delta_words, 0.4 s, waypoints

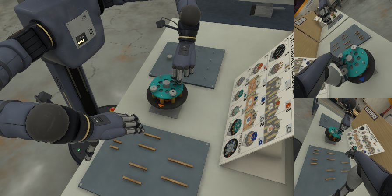R -140 515 330, 0 100 0, 78 0 63, 96, tips 15 -26 115, 21 119 115, 4 121 117, -12 121 113, -28 117 92. L 66 592 643, 1 100 0, 30 0 96, 16, tips 14 -32 124, 24 -63 126, 6 -62 125, -10 -41 57, -21 -41 52. Base. Camera 707, -7 73 68, 100 9 0

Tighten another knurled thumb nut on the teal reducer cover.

R left 1 down 1 away 1t500500500m500500500l500500500 L left 3 away 1 cw 38 close 14t500499499i499501499m500501499r499500500l500499500 B500500500
